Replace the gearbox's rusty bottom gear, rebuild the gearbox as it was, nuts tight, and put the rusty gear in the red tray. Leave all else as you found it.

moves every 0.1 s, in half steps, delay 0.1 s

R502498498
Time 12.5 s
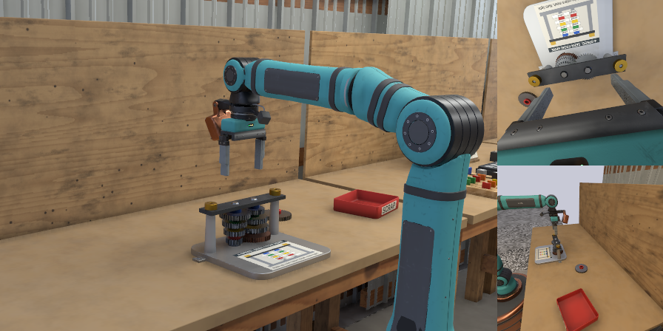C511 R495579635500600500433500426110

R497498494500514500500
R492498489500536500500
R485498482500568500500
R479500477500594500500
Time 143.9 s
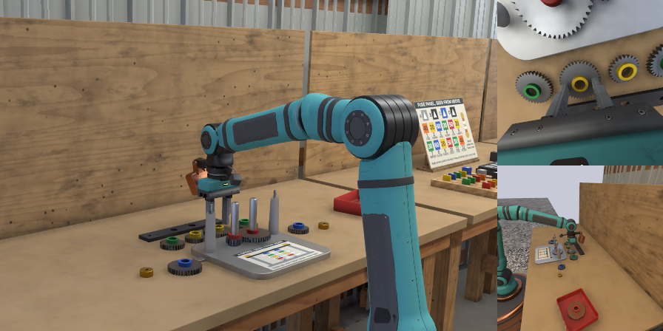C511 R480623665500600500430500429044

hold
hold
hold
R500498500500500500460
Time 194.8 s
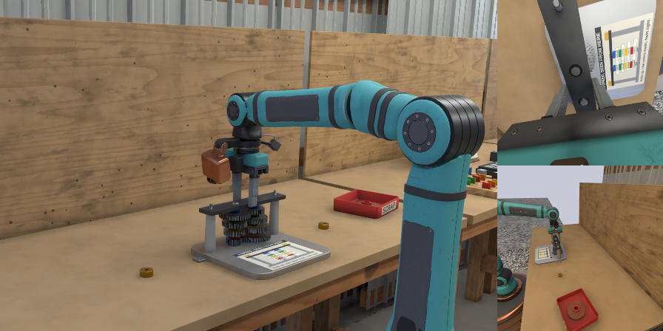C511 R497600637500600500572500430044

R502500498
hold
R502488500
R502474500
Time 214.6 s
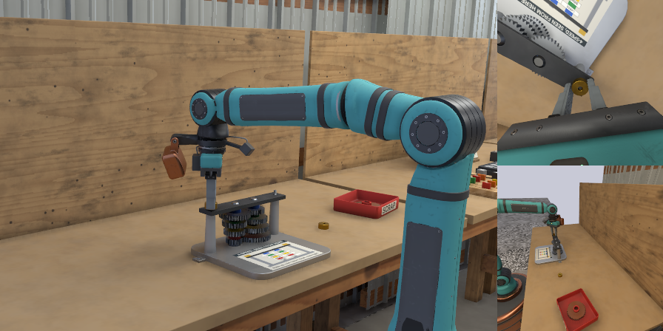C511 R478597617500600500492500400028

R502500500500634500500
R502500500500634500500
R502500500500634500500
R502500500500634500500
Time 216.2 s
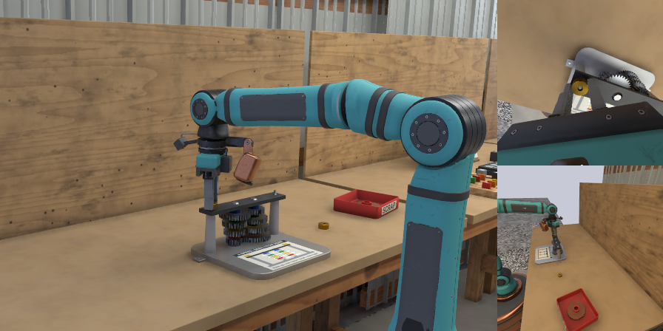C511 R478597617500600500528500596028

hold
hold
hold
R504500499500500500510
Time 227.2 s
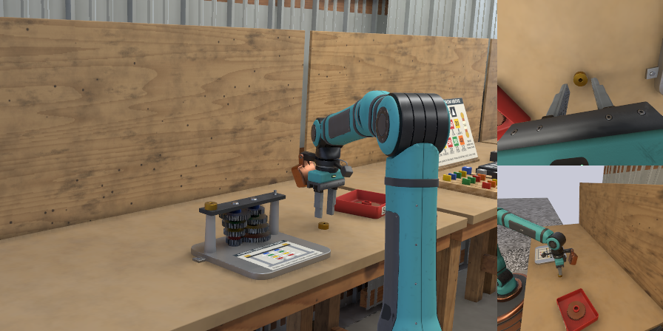C511 R553620686500600500430500429042

hold
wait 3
R498498498
hold
hold
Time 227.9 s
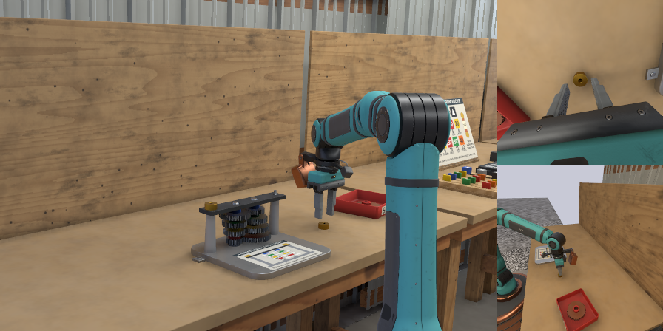C511 R553620686500600500430500429042

hold
R501516496
R501534496
R501540496
R502530498
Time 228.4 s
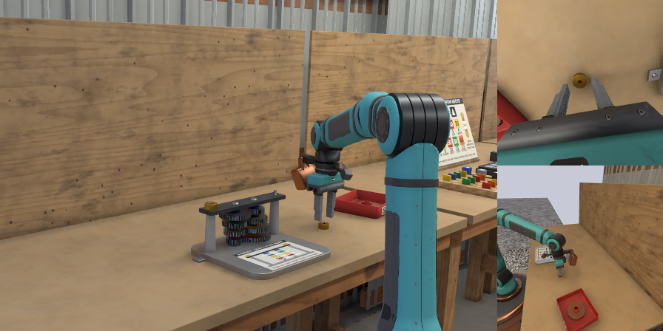C511 R553623686500600500430500429042

R502518498
R502510498500500500460
R500504498500500500460
R500500498500500500462
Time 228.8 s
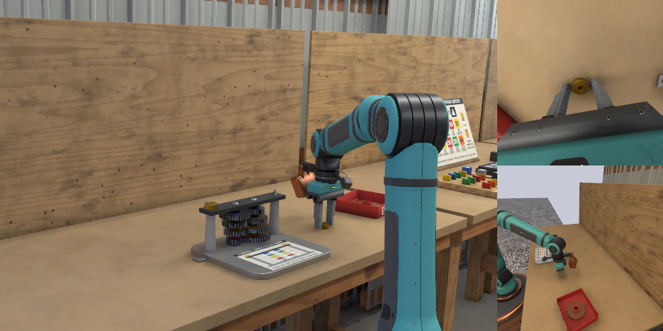C511 R553627686500600500430500429042

hold
hold
R502488498
R501474496500494500500
R499450496500470500500
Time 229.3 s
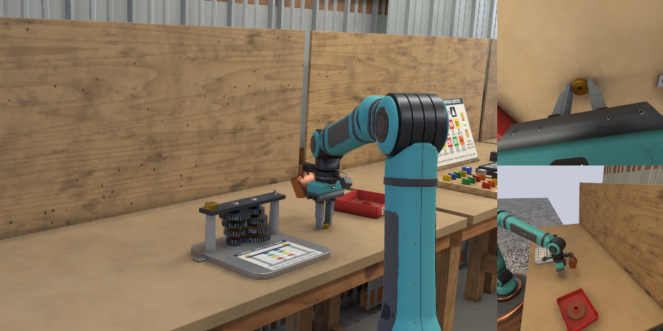C511 R553627686500600500430500429029

R497430496500442500500
R495406495500414500500
R491394491500398500500
R484388486500390500500
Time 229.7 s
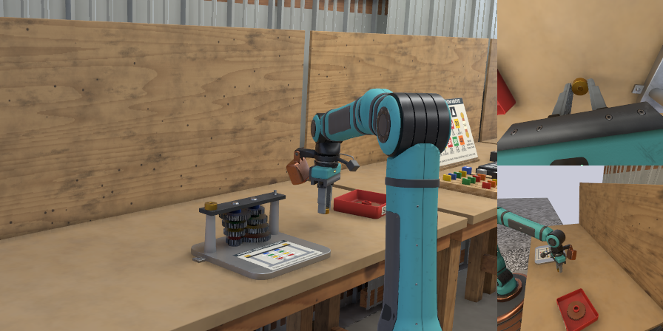C511 R553614685500600500462500407029

R475390481500386500500
R462398469500386500500
R448412457500386500500
R432440445500386500500
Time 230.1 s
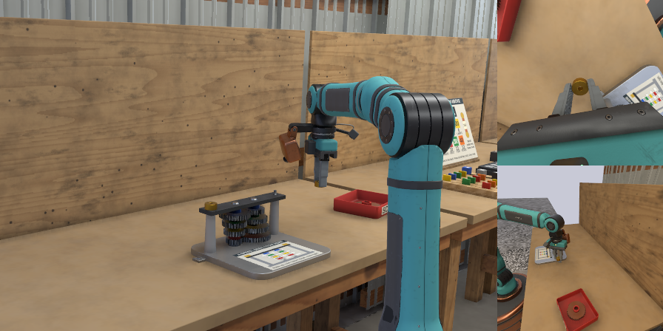C511 R548595681500600500532500405029

R421468436498386500500
R412486431498386500500
R410496429498386500500
R410504427498384500500
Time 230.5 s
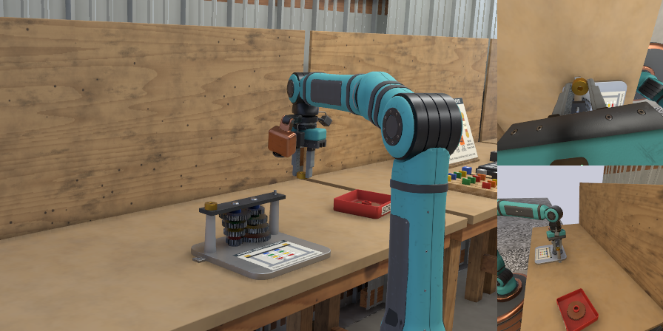C511 R535589671501600500582500443029

R414508431500388502500
R432516445500408502500
R455520462500432502500
R477516479498462500500
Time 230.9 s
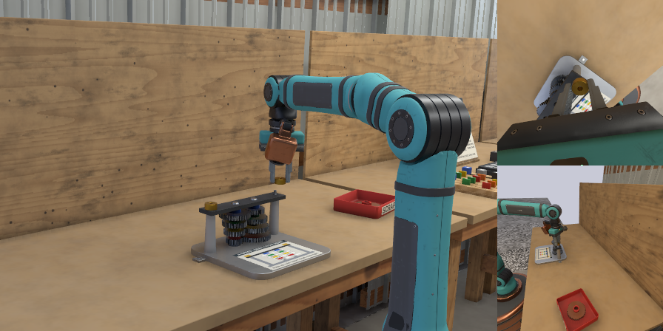C511 R519591658500600501599500514029

hold
hold
hold
hold
hold
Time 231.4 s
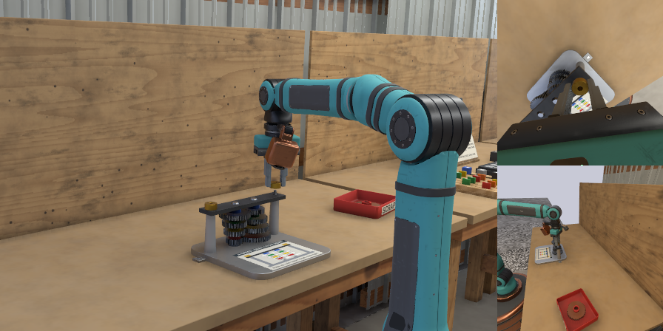C511 R517592657500600500597500525029

R502504500
R502510500
R502516500
R502516498
R502516498
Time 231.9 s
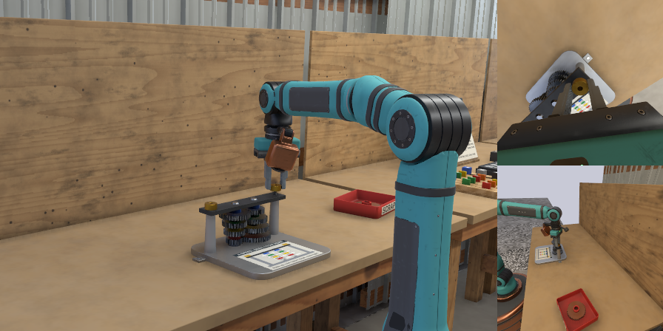C511 R517595657500600500597500525029

R502512498
R502508498
R502504498
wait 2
R502504498500546500500
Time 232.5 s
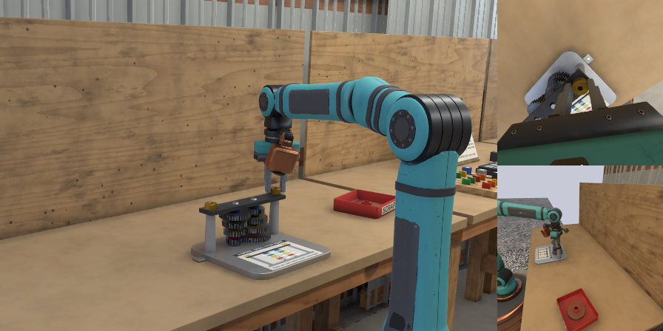C511 R517596657500600500597500525029

R502504498500592500500
R502504498500626500500
R502504498500632500500
R502504498500634500500
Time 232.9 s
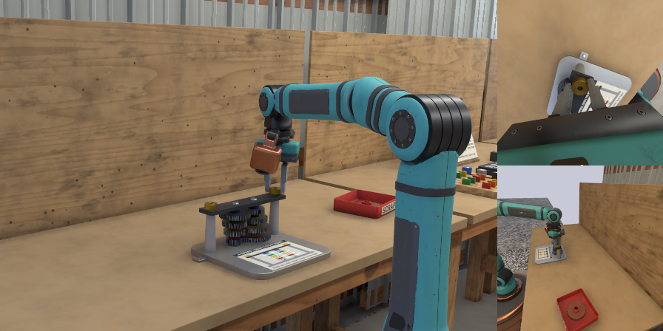C511 R517596657500600500596500471029

R502502498500634500500
R502502498502634500500
R502502498502634500500
R502502498500634500500
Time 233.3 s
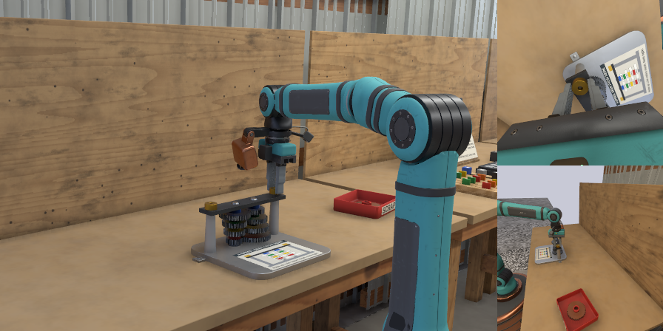C511 R517596657500600500542500409029

R502502498500632500500
R502502498500632500500
R502502498500634500500
R502500498500634500500
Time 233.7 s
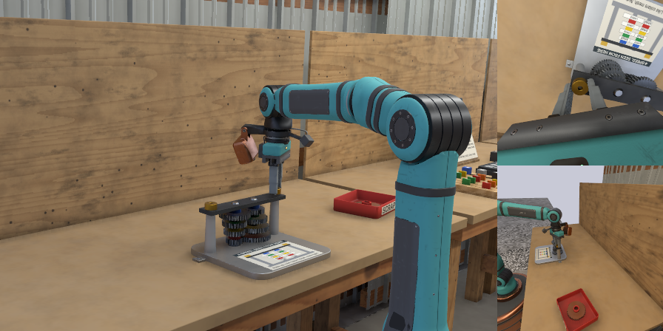C511 R517596657500600500461500408029

R502500498500634500500
R502500498500634500500
R502500498500632500500
R502500498500632500500
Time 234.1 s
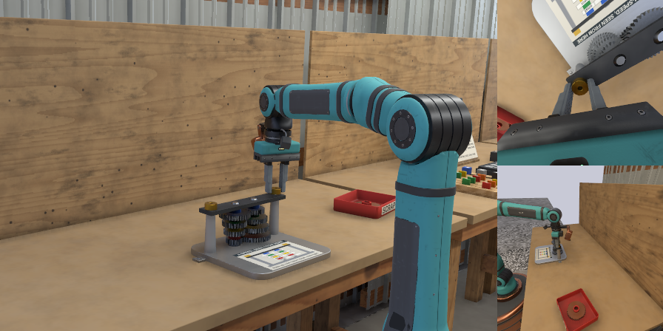C511 R517596657500600500405500468029

R502500498500632500500
R502500498500632500500
R502498498500632500500
R502498498500632500500
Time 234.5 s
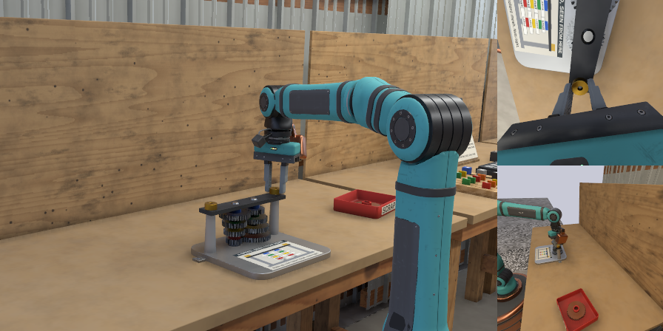C511 R517597657500600500412500548029

R502498498500632500500
R502498498500632500500
R502498498500632500500
R502498498500632500500
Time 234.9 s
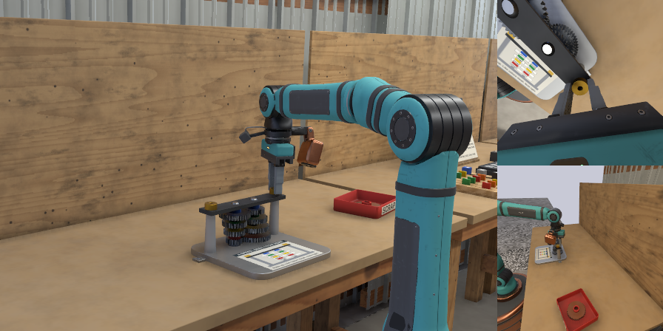C511 R517597657500600500477500597029

R502498498500632500500
R502496498500632500500
R502496498500626500500
R502496498500586500500
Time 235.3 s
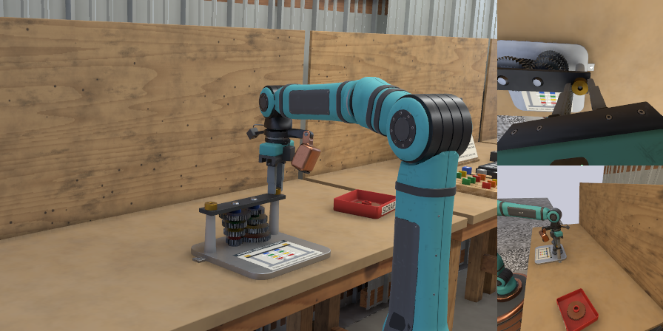C511 R517597657500600500557500582029

R502496498500542500500
hold
hold
hold
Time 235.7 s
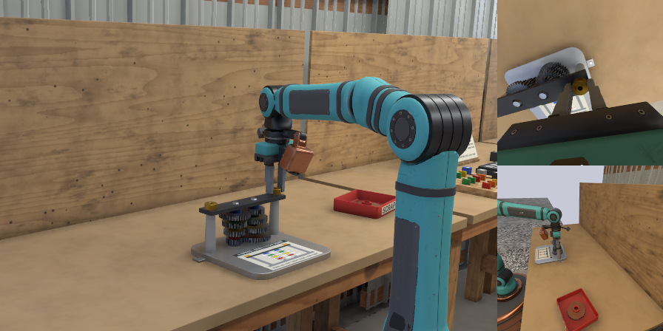C511 R517597657500600500577500563029

R502496498500500500510
R502496498500500500509
hold
hold
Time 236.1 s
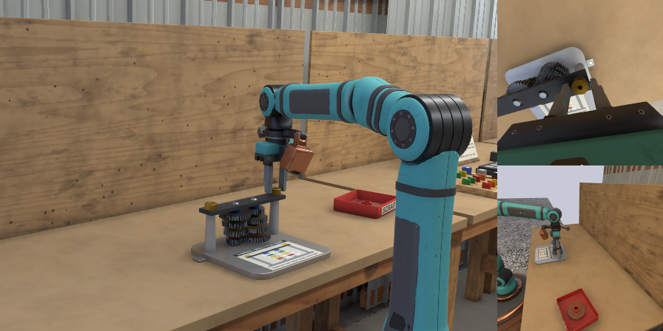C511 R517596657500600500577500563038

R500500498500474500500
R502500498500430500500
R502500498500390500500
R502498498500372500500
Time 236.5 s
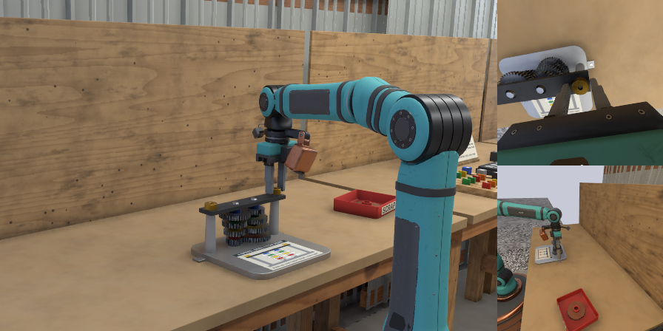C511 R517596657500600500559500581038

R500498498500368500500
R500498498500368500500
R502498498500368500500
R502498498502368500500
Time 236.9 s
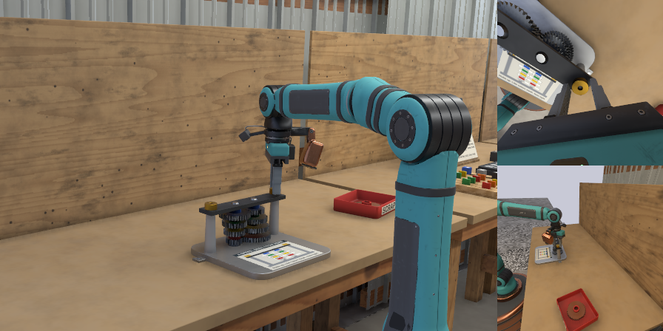C511 R517596657500600500480500598038

R502498498502368500500
R500498498500368500500
R500498498500368500500
R502498500500368500500
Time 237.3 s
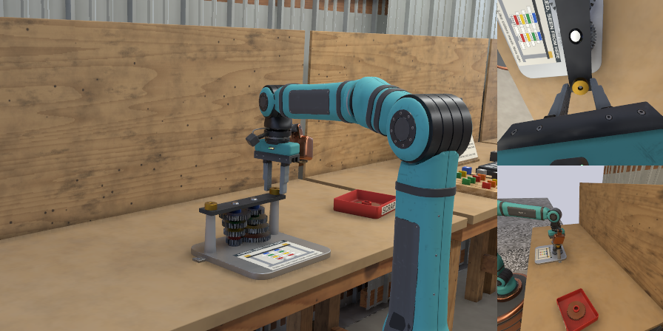C511 R517596657500600500414500551038

R502498498500368502500
R502500498500368500500
R502500498500368500500
R502498498500368500500
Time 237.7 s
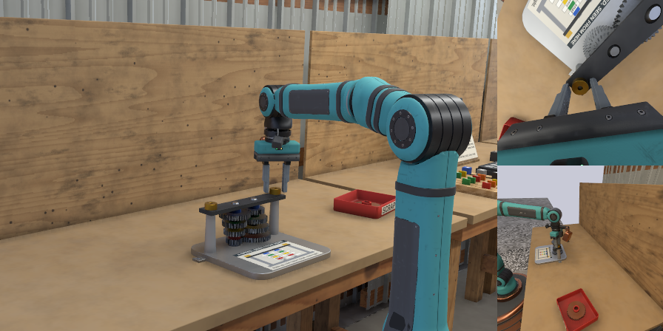C511 R517596657500600500402500481038

R502498500500368502500
R500498500500368502500
R502498498500368500500
R502498498500366500500
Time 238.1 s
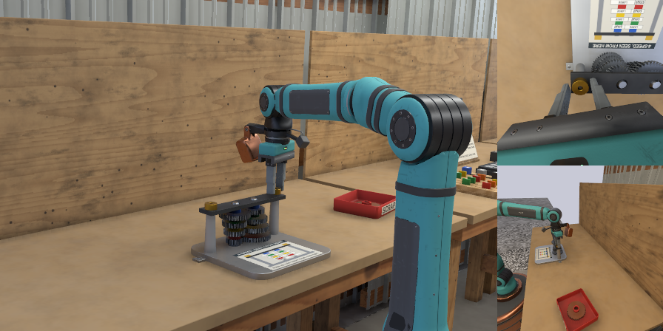C511 R517596657500600500458500409038

R502498498500392500500
R500500500500436500500
R500498498
hold
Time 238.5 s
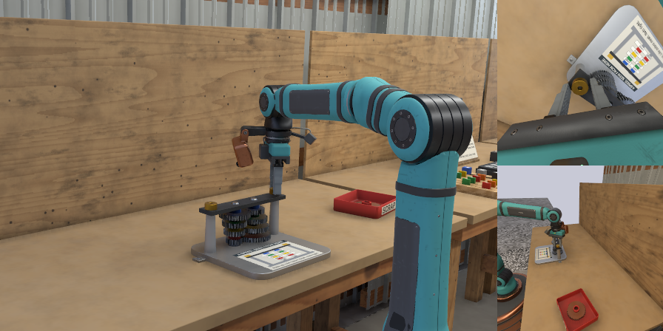C511 R517596657500600500516500401038

R502498498500502500462
hold
hold
hold
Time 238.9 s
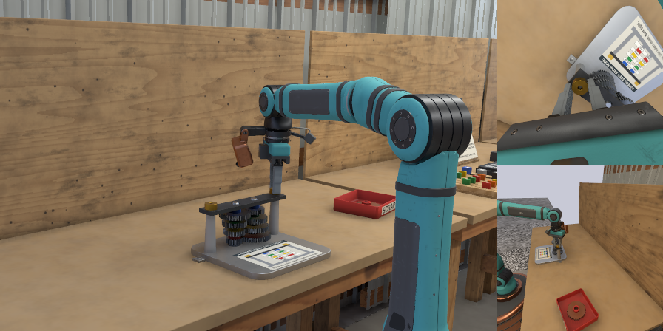C511 R517596657500600500516500401029

R502500498500524500500
R502500498500570500500
R502500498500610500500
R502500498500628500500
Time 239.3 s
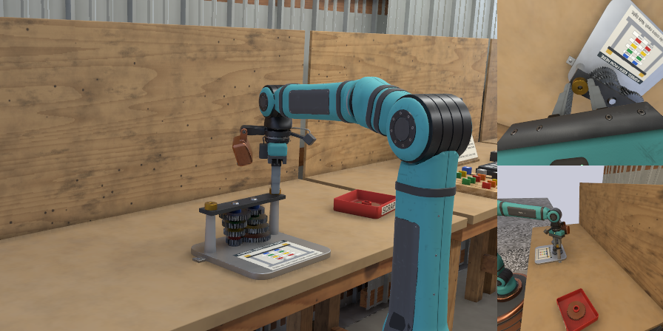C511 R517596657500600500500500400029

R502500498500632500500
R502500498500632500500
R502500498500632500500
R502500498500632500500
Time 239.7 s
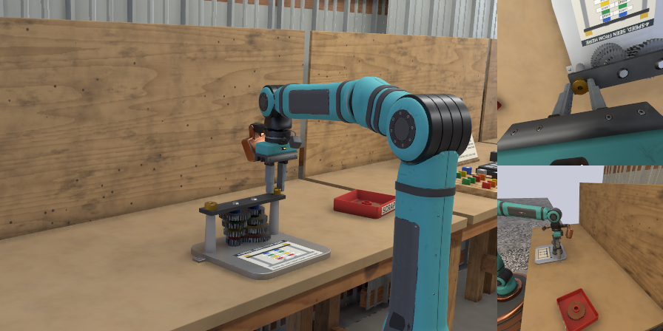C511 R517596657500600500420500440029

R502500498500632500500
R502500498500632500500
R502500498500632500500
R502500498502632500500
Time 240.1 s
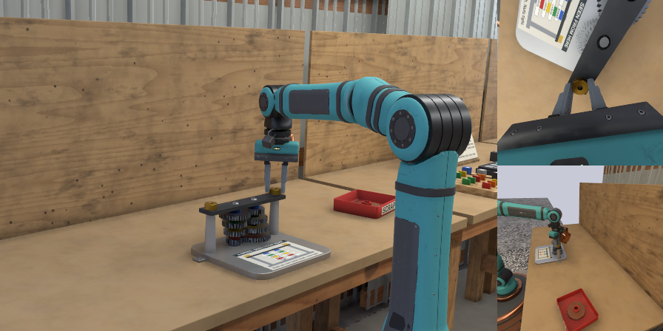C511 R517596657500600500402500519029

R502500498502632500500
R502500498500632500500
R502500498500634500500
R502500498500634500500
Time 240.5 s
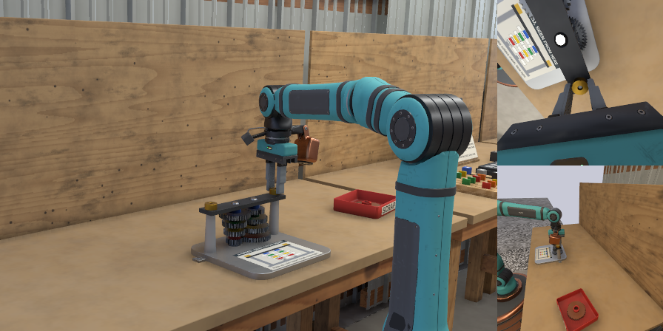C511 R517596657500600500448500585029

R502500498500632500500
R502500498500632500500
R502500498500632500500
R502500498500632500500
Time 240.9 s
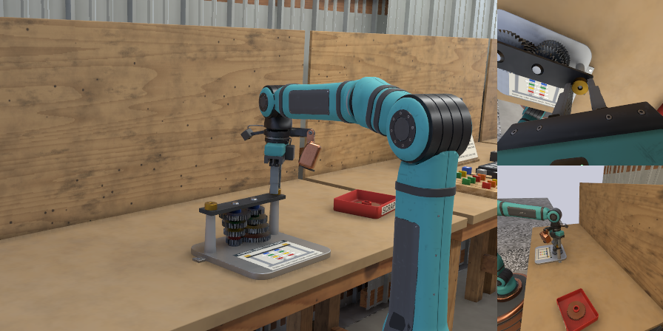C511 R517596657500600500529500596029

R502500498500608500500
R502500498500564500500
hold
hold
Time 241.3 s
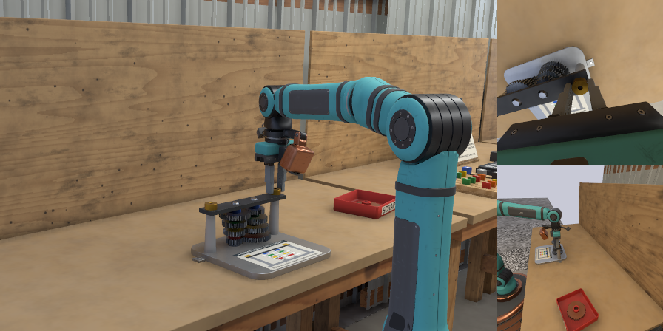C511 R517597657500600500576500565029

hold
R502500498500498500510
hold
hold
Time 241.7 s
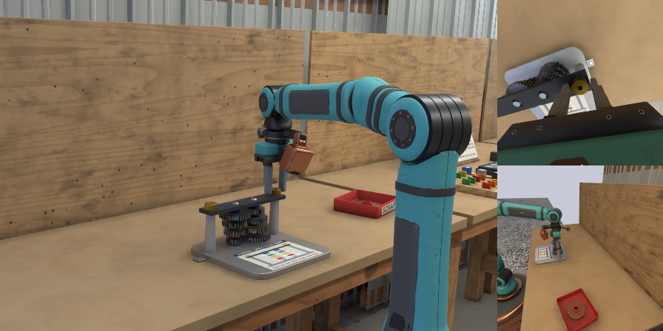C511 R517597657500600500577500563039

hold
R500498498500492500500
R500498498500454500500
R502498498500410500500
R502498498500378500500
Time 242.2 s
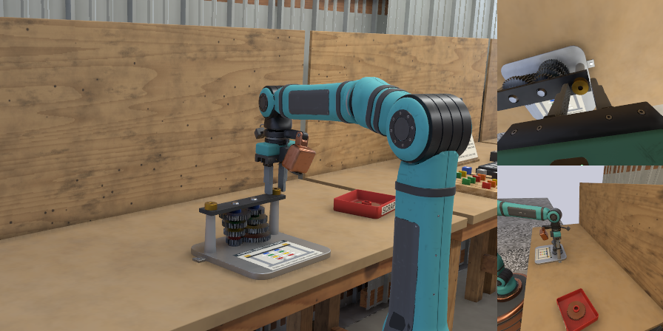C511 R517597657500600500572500570039

R502498498500370500500
R500498498500368500500
R500498500500368500500
R502498498500368500500
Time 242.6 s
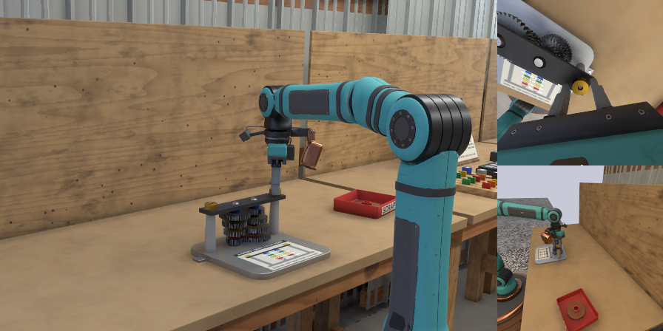C511 R517597657500600500491500600039

R502498498500368502500
R502498498500368502500
R502498498500368500500
R500498498502366500500
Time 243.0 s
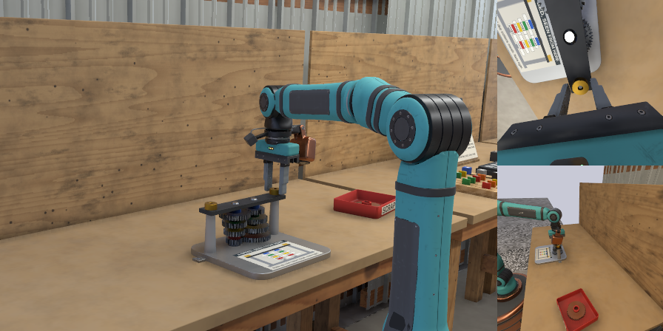C511 R517597657500600500420500560039

R500498498502366500500
R502498498500368502500
R502500500500368500500
R502500500500368500500
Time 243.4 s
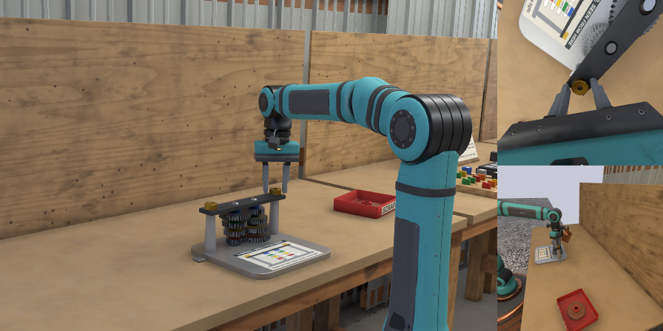C511 R517597657500600500402500480039

R500498498500368500500
R502498498500368500500
R502498498500368500500
R502498498500368500500
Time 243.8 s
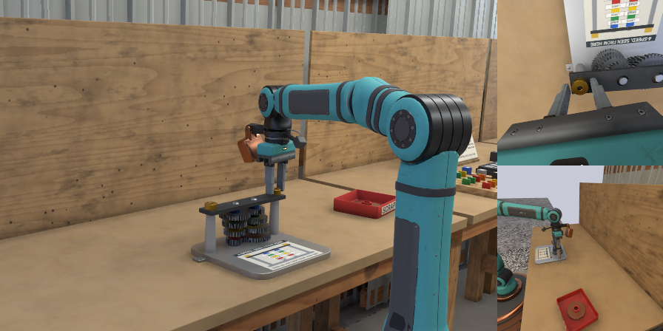C511 R517597657500600500449500414039

R502498498500376500500
R502498498500414500500
R502498500498458500500
hold
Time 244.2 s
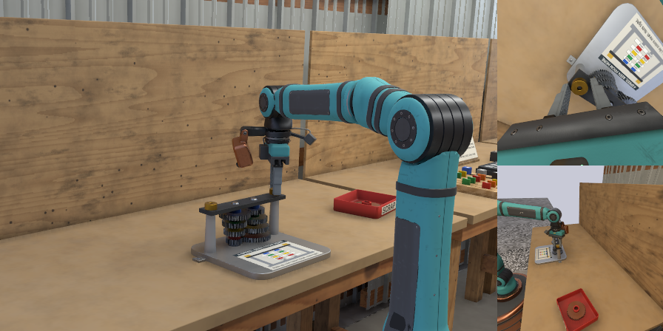C511 R517597657500600501514501401039

R500500500500500500461
hold
hold
hold
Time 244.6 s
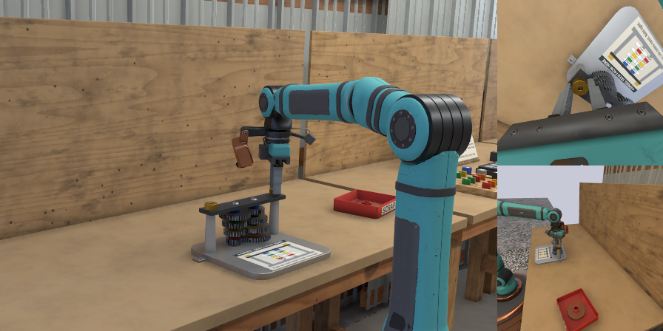C511 R517597657500600500516500401029

R500498498500508500500
R500498498500546502500
R500498498500590502500
R500498498500622502500
R502498498500632500500
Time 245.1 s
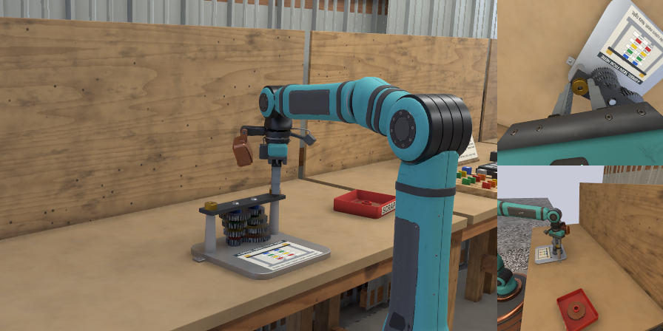C511 R517597657500600500491500400029

R502498498500632500500
R502498498500632500500
R500498498500632500500
R500498498500634500500
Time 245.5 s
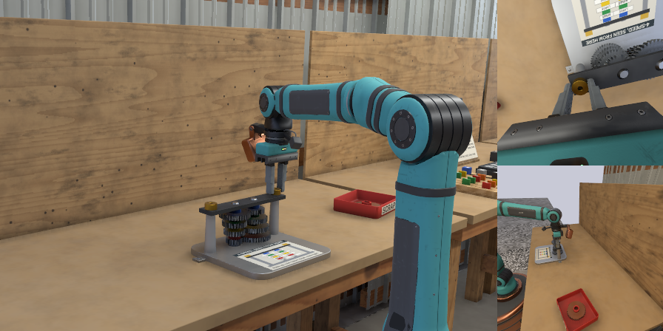C511 R517597657500600500420500439029

R502498498500632500500
R502498498500632500500
R502498498500632500500
R502498498500634500500
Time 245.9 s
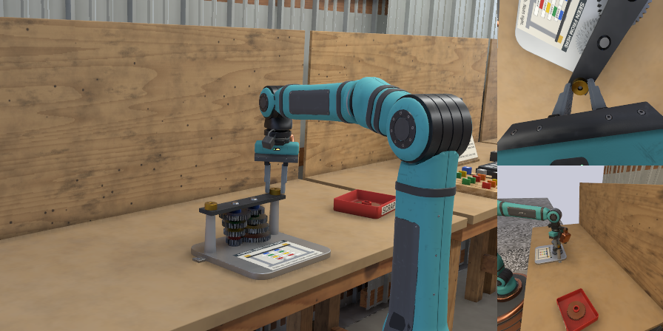C511 R517597657500600500402500518029

R502498498500632500500
R502498498500632500500
R502498498500632500500
R502498498500632500500
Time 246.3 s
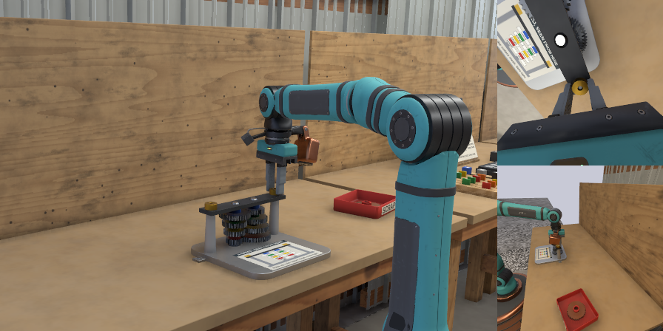C511 R517597657500600500448500585029

R502498498500632500500
R502498498500632500500
R502498498500634500500
R502498498500626500500
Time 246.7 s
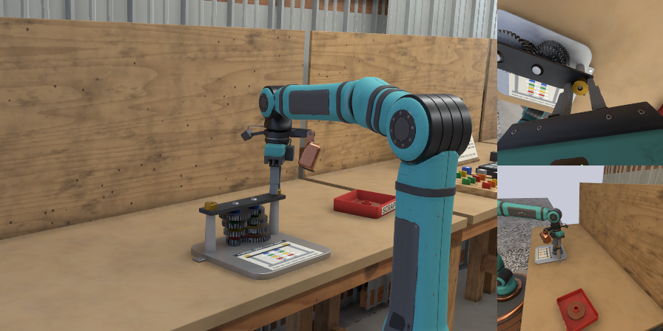C511 R517597657500600500528500596029

R502498498500586500500
R502498498500542500500
hold
hold
